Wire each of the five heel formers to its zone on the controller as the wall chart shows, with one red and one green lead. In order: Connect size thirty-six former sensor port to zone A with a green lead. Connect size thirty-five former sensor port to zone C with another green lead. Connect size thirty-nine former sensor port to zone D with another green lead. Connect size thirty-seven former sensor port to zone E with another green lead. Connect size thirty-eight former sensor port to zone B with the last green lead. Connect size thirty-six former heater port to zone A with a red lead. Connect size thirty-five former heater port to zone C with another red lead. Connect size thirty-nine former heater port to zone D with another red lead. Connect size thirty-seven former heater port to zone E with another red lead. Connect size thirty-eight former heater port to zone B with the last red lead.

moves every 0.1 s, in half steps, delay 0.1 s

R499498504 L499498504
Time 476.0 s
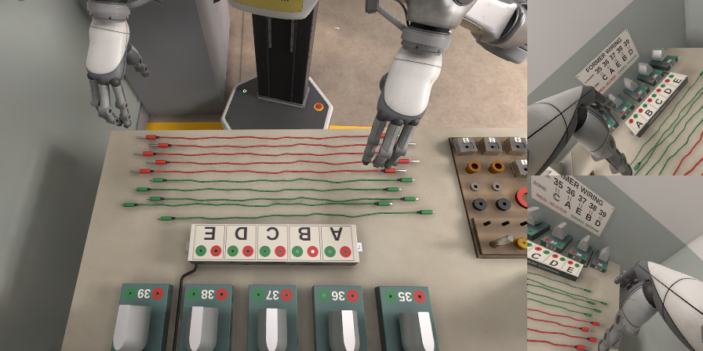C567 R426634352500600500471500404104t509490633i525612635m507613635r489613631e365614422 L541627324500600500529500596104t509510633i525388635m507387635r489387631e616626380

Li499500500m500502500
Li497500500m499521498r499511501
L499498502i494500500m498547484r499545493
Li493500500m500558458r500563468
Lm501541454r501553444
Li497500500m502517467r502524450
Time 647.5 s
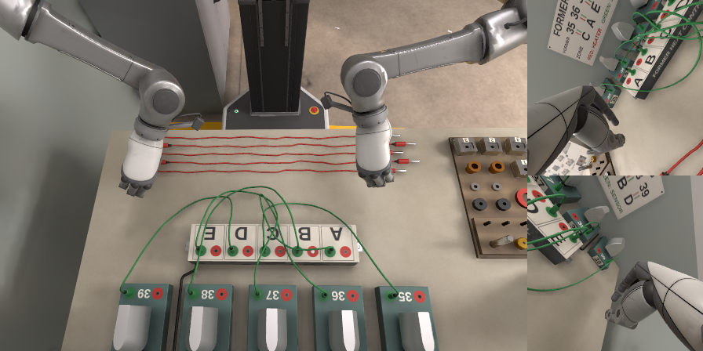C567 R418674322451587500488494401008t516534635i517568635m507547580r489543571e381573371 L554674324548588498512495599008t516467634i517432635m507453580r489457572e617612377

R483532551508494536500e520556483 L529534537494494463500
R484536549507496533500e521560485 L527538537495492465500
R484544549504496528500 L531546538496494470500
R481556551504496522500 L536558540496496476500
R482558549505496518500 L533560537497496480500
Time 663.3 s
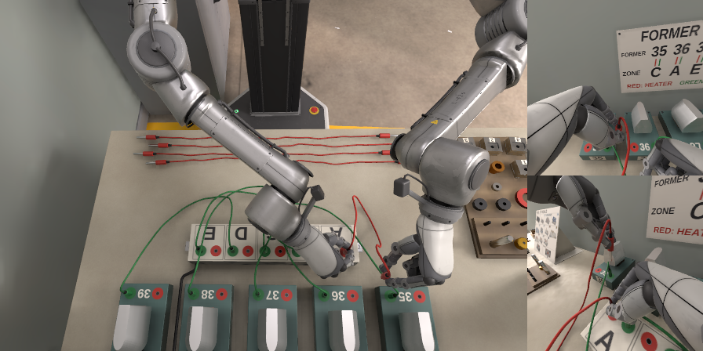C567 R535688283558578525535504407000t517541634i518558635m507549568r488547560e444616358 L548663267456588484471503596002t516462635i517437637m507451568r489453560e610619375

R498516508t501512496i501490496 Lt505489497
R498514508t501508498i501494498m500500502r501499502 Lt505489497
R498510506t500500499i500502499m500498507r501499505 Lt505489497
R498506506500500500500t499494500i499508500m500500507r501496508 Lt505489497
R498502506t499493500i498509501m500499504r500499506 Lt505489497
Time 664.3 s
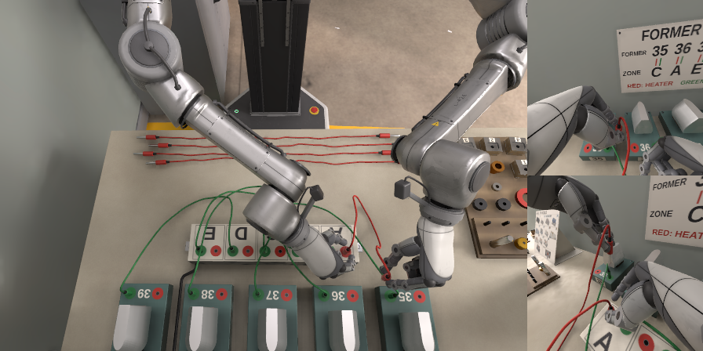C567 R533684282558578525535504407010t515532634i516569635m507548577r490544571e441613357 L548663266456588484471503596002t516462635i517437637m507451568r489453560e611619375

R446440514497502512500m499500502e438432484 L463504483500496515500t505489497
R437448530496504522500m500500502e431432488 L458524480499496516500t505489497
R432458547496504530500 L464542481498498514500t505489497
R430462555494504534500m500500501 L479554488498498508500t505487496i502515495
R428462556494504536500 L491554493t506485495i503517494
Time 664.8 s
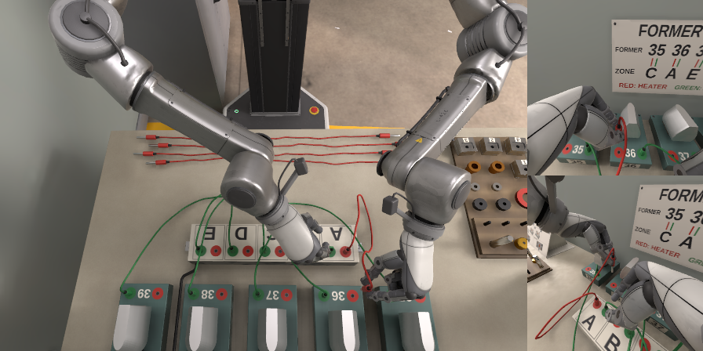C567 R515670290540590519531506405008t516533634i516568635m507547580r490544572e418595355 L539671261446582483468499595002t516462635i517437637m507451568r489453560e602627373

R425468558496506536500 L498550499t506483494i503519493
R421474558496506536500e459444507 L499544502t506484495i503517494
R421482558496504534500e464444508 L499536502t505489497i501513496e482514499
R421490556496504534500e470452510 L497526503t505489497e482506497
R424498553496504536500e481464507 L497512503t505489497
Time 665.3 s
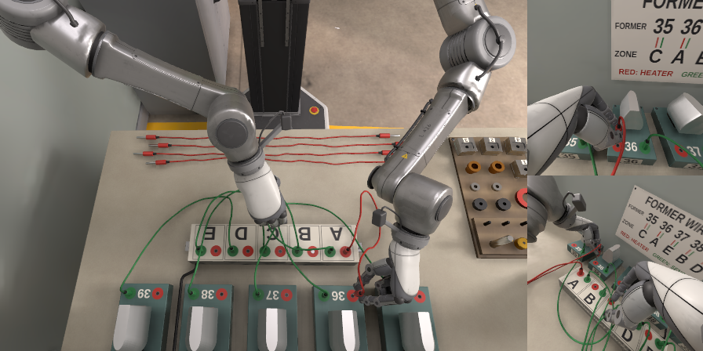C567 R492664304511599511522509403008t516533634i517568635m507547580r490544572e404580358 L539683260446582482468499595002t516462635i517437637m507451568r489453560e598632374

R426508554496504536500e488470505 Lt505489497
R424514553496504536500 Lt505489497
R419520556496506536500 Lt505489497
R416526559496506536500 Lt505489497
R416526559496506536500e495494503 Lt505489497
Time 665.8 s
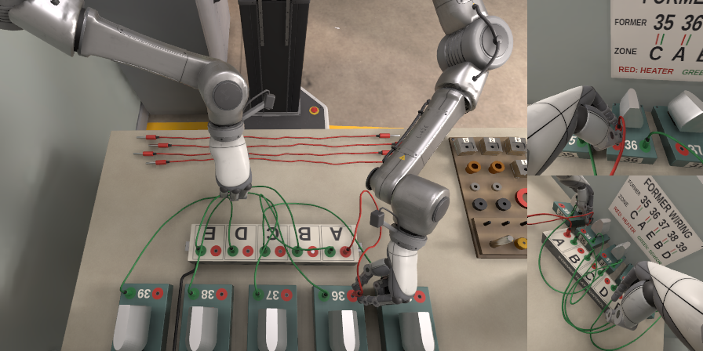C567 R470668318479598506514509401008t516533634i517568635m507547580r490544572e398576361 L539683261446582482468499595002t516462635i517437637m507451568r489453560e597632374

R416526559495506538500 Lt505489497
R417526557495506538500 Lt505489497
R417526557496506536500 Lt505489497
R419526558496506536500e503516497 Lt505489497
R424528553495506538500e517520490 Lt505489497
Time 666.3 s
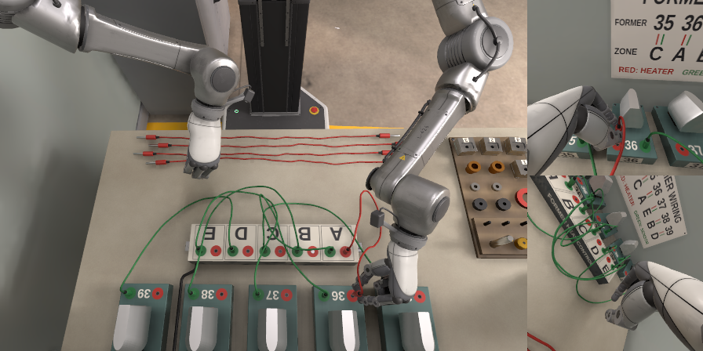C567 R446675334450587502506506400008t516533634i517568635m507547580r490544572e397578361 L539683260446582482468500595002t516462635i517437637m507451568r489453560e597632374

R432530547495506538500 Lt505489497
R440536543496506534500 Lt505489497
R440542541497504530500 Lt505489497
R443550540497504526500e511550497 L499498502t505489497
R446556536496504520500e510554501 Lt505489497
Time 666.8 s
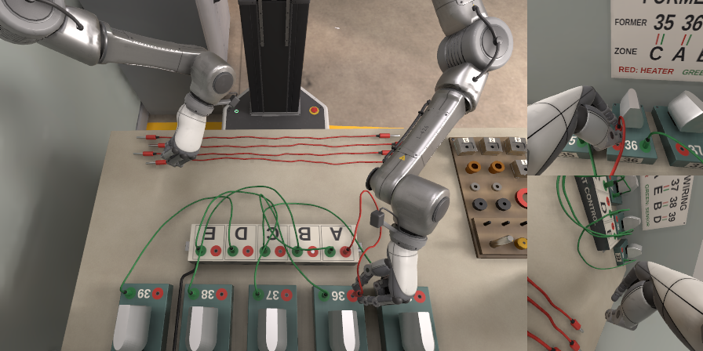C567 R428685345428569501500502400008t516533634i517568635m507547580r490544572e400589360 L539683260446582482468500595002t516462635i517437637m507451568r489453560e597632374

R456554531497504518500e510556503 Lt505489497
R464550525498502516500e510550503 Lt505489497
R474544519498502514500 Lt505489497
R479536515499502512500 Lt505489497
R487520509 Lt505489497
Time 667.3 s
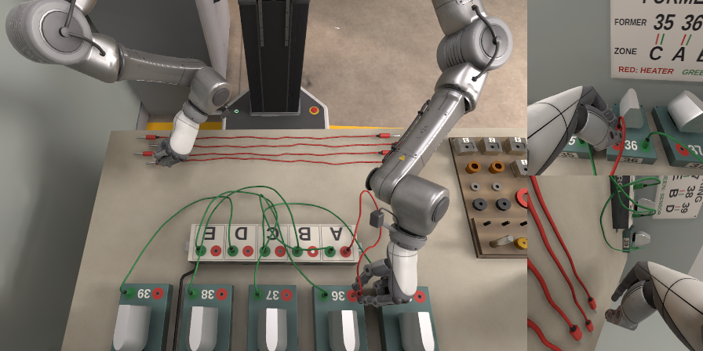C567 R419697351419558502498500400008t516533634i517568635m507547580r490544572e402602361 L539683260446582482468500595002t516462635i517437637m507451568r489453560e597632374

Lt505489497
Lt505489497
Lt505489497
Lt505489497
Lt505489497
R502500501 Lt505489497
R502500499 L501496502t505489497
Lt505489497
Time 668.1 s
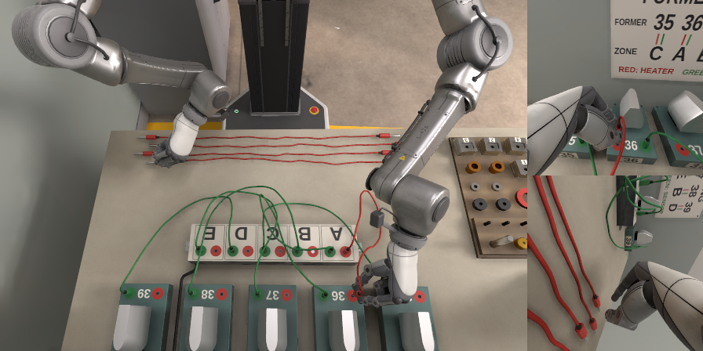C567 R418698351418558502498500400008t516533634i517568635m507547580r490544572e402603361 L539683260446582482468500595002t516462635i517437637m507451568r489453560e597632374

Lt505489497
Lt505489497
Lt505489497
L499498502498500499500t505489497
L499500504496500501500t505489497
L499502504494500500500t505489497
L499504504494500498500t505489497
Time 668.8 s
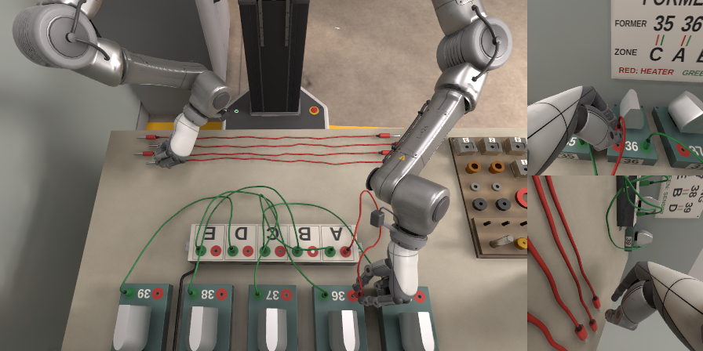C567 R418698350418558502498500400008t516533634i517568635m507547580r490544572e402603361 L539683260446582480468501595002t516462635i517437637m507451568r489453560e597634375

L499508504496500499500t505489497
L497510503t505489497
L498510501t505489497
L499508502t501488496i502515495
L501508504
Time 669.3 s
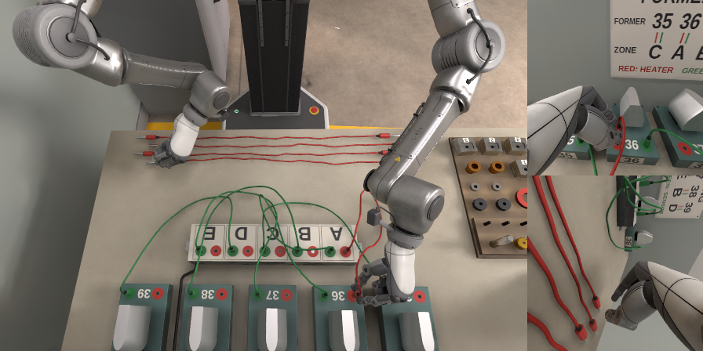C567 R418698351418558502498500400008t516533634i517568635m507547580r490544572e402603361 L539686260446582479468504595002t516462635i517437637m507451568r489453560e596636376

L501508504
L499506502
L499506502
L499506502
hold
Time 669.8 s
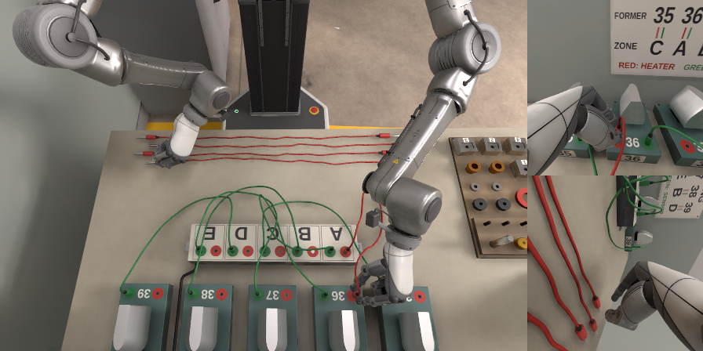C567 R418698351418558502498500400008t516533634i517568635m507547580r490544572e402603361 L539689260446582478468504595002t516463635i517438637m507451568r489453560e595637376

Lt501488496
Lt502485496i503517495
Lt502483495i503519493
Lt502484495i503518493r500501501
L499498502t501489497i502511496m500500502r500502503
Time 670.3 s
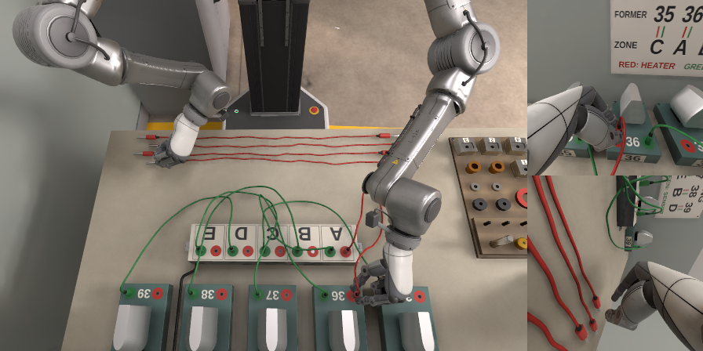C567 R418698351418558502498500400008t516533634i517568635m507547580r490544572e402603361 L539689260446582478468504595002t516463635i517439637m507451568r489453560e595637376

L499496502t500498498i500500498m500502507r500501505
L499494504t499503499i499494499r500503508
L497488503t499504500i499494499m499501509r500503508
L497484503t499504500i499495499r500501506
L499482502t500502500m500501504
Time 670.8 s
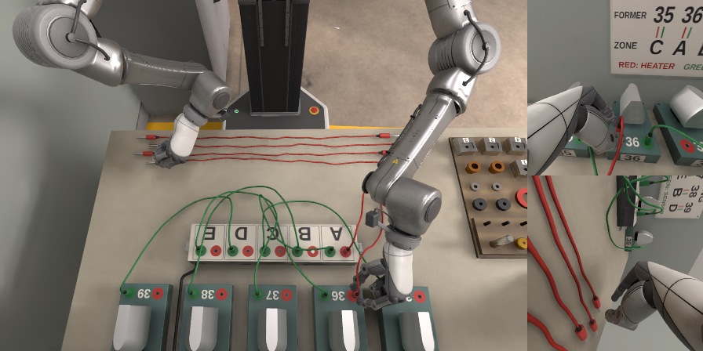C567 R418698350418558502498500400008t516533634i517568635m507547580r490544572e402603361 L538688260446582478468504595007t516466634i517433635m507453577r489457570e595636376

L499486502i500499500m500500502
L499488502i500500501
hold
hold
hold
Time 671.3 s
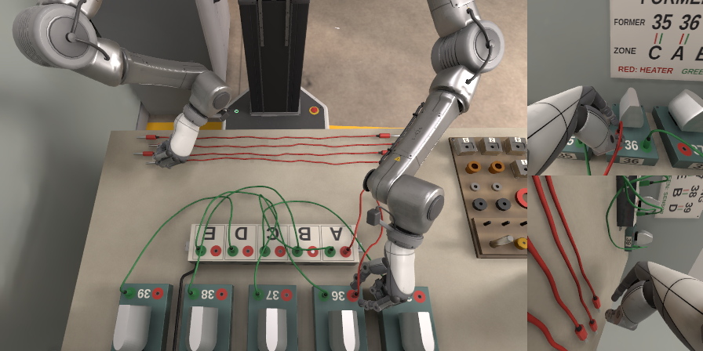C567 R418698351418558502498500400008t516533634i517568635m507547580r490544572e402603361 L538685260446582478468504595009t516467634i517432636m507453580r489456571e596636376

hold
hold
hold
hold
L499496504i500502499
L499494504t501496501i501506500
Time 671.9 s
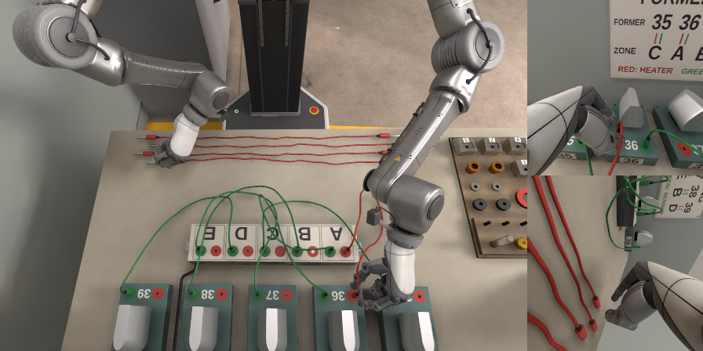C567 R418698351418558502498500400008t516533634i517568635m507547580r490544572e402603361 L538685260446582478468504595009t516467634i517432636m507453580r489456571e596636376

L499496502t501496500
Lt501495500i500505500
Lt501494500i500506500
Li501506500
L499500502t501496500i501506500
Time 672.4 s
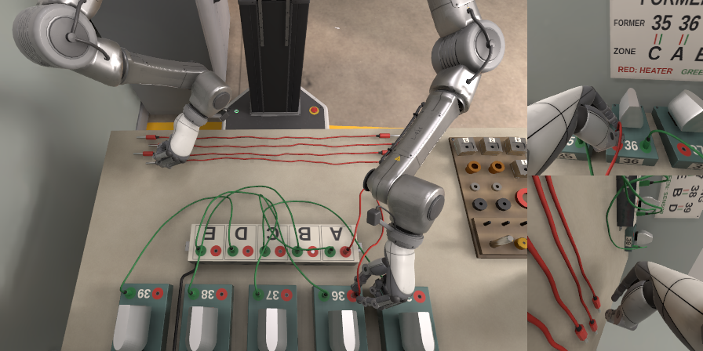C567 R418698351418558502498500400008t516533634i517568635m507547580r490544572e402603361 L538685260446582478468504595000t517461635i517439636m507453580r489456571e596635376

L501502502t501495498i501506498
L501506504t501490497i501512496m500500498r500500498
L501510504t502484495i503516494m500500496r500500497
L499512502t502481495i503515495r500500497
L499516502t502480495m500500497r500500497
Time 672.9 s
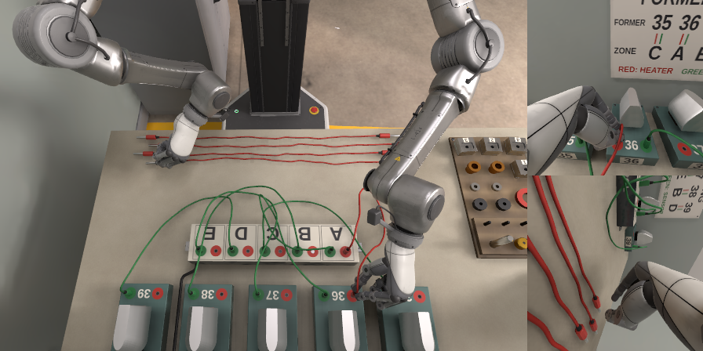C567 R418698351418558502498500400008t516533634i517568635m507547580r490544572e402603361 L539685260446581478468504595000t516462635i518445635m507453578r489456570e596636376

L501520502t502480494i501515494m500500497r500500497
L501522502t502483495i500515494m500500497r500500497
L499520502t502483494i501517493m500500497r500499497
L497520503t502483494m500500497r500499497
L497522503t502483494m500500497r500499497
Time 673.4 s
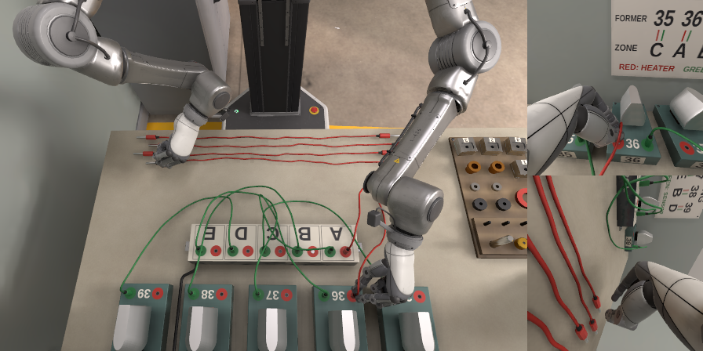C567 R418698351418558502498500400008t516533634i517568635m507547580r490544572e403603361 L539688260446581478468504595000t517459635i518442636m507453573r489456564e595637376

L497524503t502483495m500500497r500499497
L497528503t502484495i503517494m500500497
L497530503t501489497i502512496m500499499
L498524501t501488496i502514495m500499501r500500501
L497522503
